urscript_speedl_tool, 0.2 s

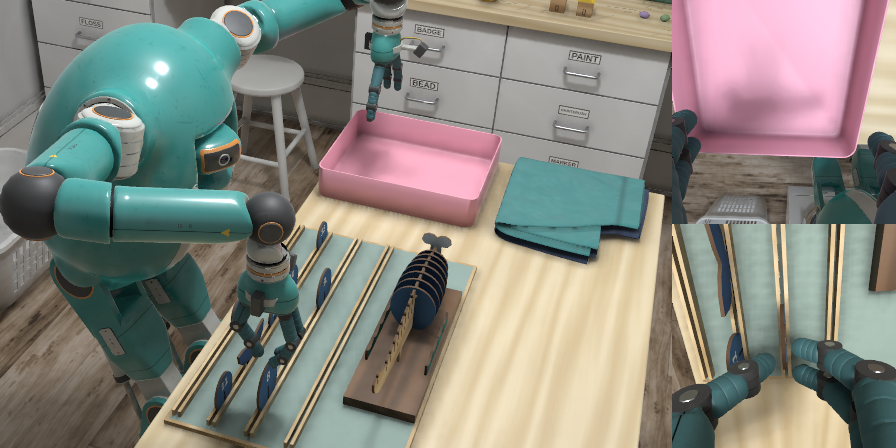R -64 945 1042, -1 100 0, 94 1 -33, 12, tips 0 -15 145, 12 14 147, -12 14 146. L 128 873 1728, 1 100 0, -34 0 -94, 126, tips 0 75 145, 12 -74 147, -12 -74 147. Base. Camera 1062, 2 57 82, 100 -4 0

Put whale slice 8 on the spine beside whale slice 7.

speedl(in_tool([0.000, -0.002, 0.011, 0.00, 0.00, 0.00]), a=5) # right
rq_move(230) # right
set_thumb([0.000, 0.000, 0.000]) # right
set_index([0.000, 0.000, 0.000]) # right
set_middle([0.000, 0.000, 0.000]) # right
speedl(in_tool([0.000, 0.000, 0.000, 0.00, 0.00, 0.00]), a=5) # left
rq_move(0) # left
set_thumb([0.000, 0.000, 0.000]) # left
set_index([0.000, 0.000, 0.000]) # left
set_middle([0.000, 0.000, 0.000]) # left
set_base([0.000, 0.000, 0.00])
